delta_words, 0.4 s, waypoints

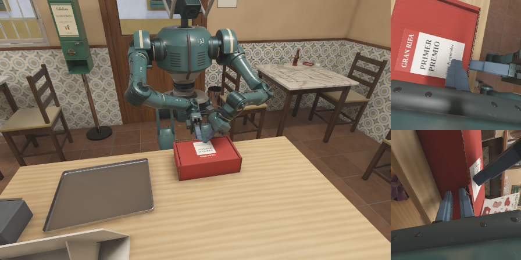R 23 562 796, 19 40 -90, 8 -92 -39, 14. L 48 525 751, -54 83 -9, -21 -3 98, 0. Base. Camera 1474, 1 54 84, 100 -1 0

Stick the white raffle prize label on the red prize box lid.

R left 20 up 22 away 21 tipaway 4 tipleft 1 open 45 L right 7 up 38 away 3 tipaway 0 open 40 B500500500
